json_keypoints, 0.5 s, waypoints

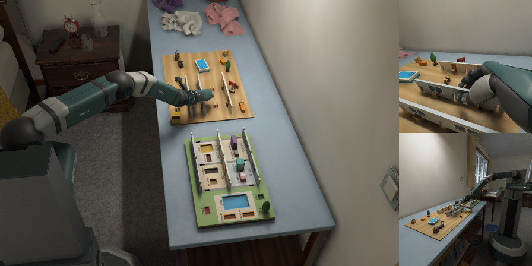R 623 -578 58, 71 -3 -70, -1 -100 3, 13, tips 15 32 125, 24 61 126, 6 61 126. Base. Camera -712 -394 1214, 69 -9 -72, -12 -99 0
{"arm": {"points": [537.2, -574.3, 142.6, 622.8, -561.8, 57.8, 622.3, -595.2, 58.9], "thumb": [14.7, 32.4, 124.8], "index": [23.8, 60.5, 125.7], "middle": [6.1, 61.2, 125.5]}, "base": [0.0, 0.0, 0.000]}

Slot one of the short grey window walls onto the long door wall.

{"arm": {"points": [537.3, -574.6, 142.4, 622.8, -568.5, 57.8, 622.6, -588.5, 58.5], "thumb": [14.7, 41.0, 124.3], "index": [23.9, 51.2, 125.5], "middle": [6.1, 53.1, 125.1]}}
